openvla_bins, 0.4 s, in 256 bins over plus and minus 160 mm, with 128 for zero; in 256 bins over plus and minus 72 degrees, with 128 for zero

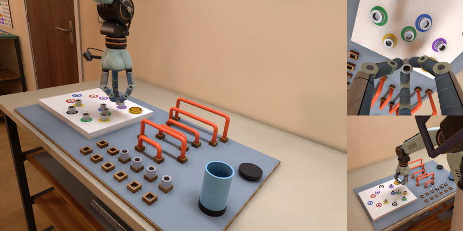R -176 -59 738, -9 91 40, 64 -26 72, 15, tips 0 -13 146, 15 8 146, -14 8 146. Base. Camera 362, 9 -91 -40

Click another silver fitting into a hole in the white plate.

117 101 194 128 128 128 1 128 128 128 128 128 128 128 128 128 128 128 128
